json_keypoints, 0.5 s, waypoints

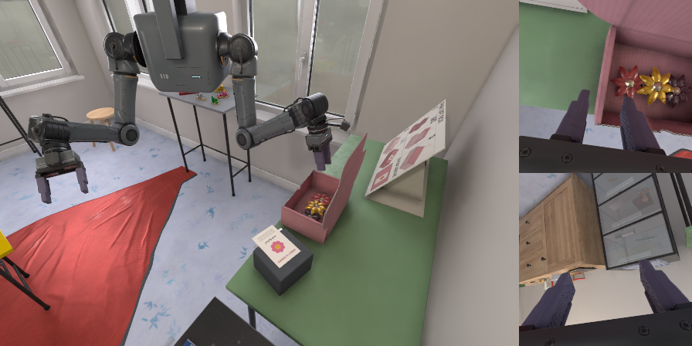R 593 -193 962, 69 47 -56, -56 83 0, 82. L 314 571 924, 19 27 -94, 88 -48 4, 40. Base. Camera 1020 437 1420, -78 -11 -62, -13 99 -2
{"right": {"points": [510.4, -248.6, 1028.8, 621.6, -235.1, 962.1, 564.6, -150.5, 962.2]}, "left": {"points": [291.6, 538.7, 1037.1, 340.9, 557.0, 925.1, 287.9, 585.6, 922.7]}, "base": [0.0, 0.0, 0.000]}

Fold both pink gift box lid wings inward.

{"right": {"points": [510.4, -248.6, 1028.8, 621.5, -235.1, 962.0, 564.5, -150.5, 962.2]}, "left": {"points": [395.8, 489.6, 1069.0, 474.9, 537.0, 986.5, 420.6, 547.8, 962.6]}, "base": [0.1, 0.1, 0.000]}
